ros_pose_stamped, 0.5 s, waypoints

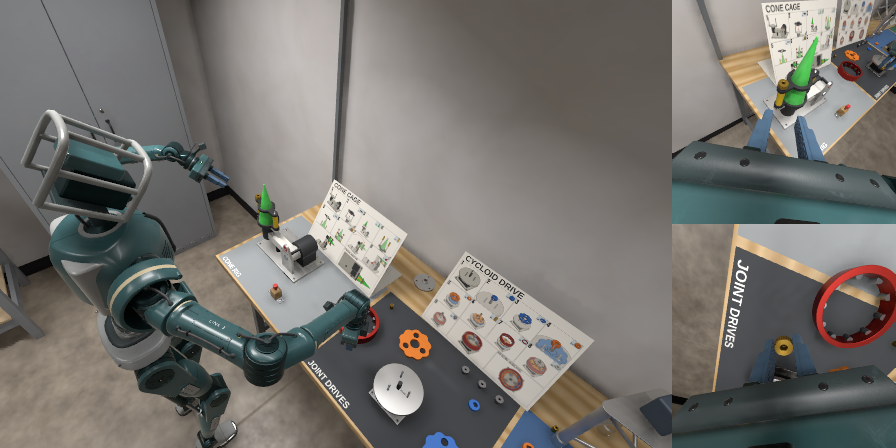R 454 -507 110, 0 -1 -100, 84 55 -1, 24. L 458 246 302, 57 -58 -58, -72 -70 -1, 32. Base. Camera 34 -837 1088, 52 53 -67, 75 -66 5
right_pose: {position: {x: 0.4541, y: -0.5068, z: 0.1102}, orientation: {x: -0.477, y: -0.879, z: 0.004, w: 0.000}}
right_gripper: {position: 0.0239}
left_pose: {position: {x: 0.4579, y: 0.2462, z: 0.3017}, orientation: {x: 0.817, y: -0.346, z: 0.426, w: 0.176}}
left_gripper: {position: 0.0316}
base: {forward: 0.0000, left: 0.0000, turn_left: 0.000}

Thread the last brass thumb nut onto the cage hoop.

right_pose: {position: {x: 0.4724, y: -0.4058, z: 0.1775}, orientation: {x: -0.447, y: -0.894, z: -0.001, w: 0.001}}
right_gripper: {position: 0.0135}
left_pose: {position: {x: 0.4579, y: 0.2462, z: 0.3019}, orientation: {x: 0.817, y: -0.346, z: 0.426, w: 0.176}}
